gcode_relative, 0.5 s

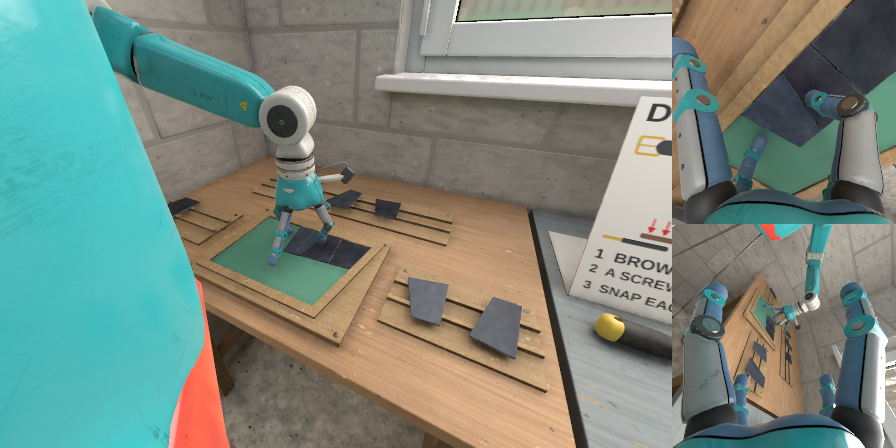R 335 -90 206, -35 93 -7, 89 36 27, 126, tips 0 -73 123, 72 0 123, 0 72 123, -72 0 123. L 309 421 24, 4 1 -100, 45 -89 1, 58, tips 0 36 123, 92 0 112, 0 -36 123, -94 0 110. Base. Head 54 34. Camera 128 71 313, 49 67 -57, 81 -59 0

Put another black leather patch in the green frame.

T2 G91 G1 X31.0 Y48.3 Z43.6 A10.4 B-15.8 C-0.3 S58.6
T2 M100 (index) -0.9 0.0 1.1
T2 M100 (ring) -1.0 0.0 -0.4
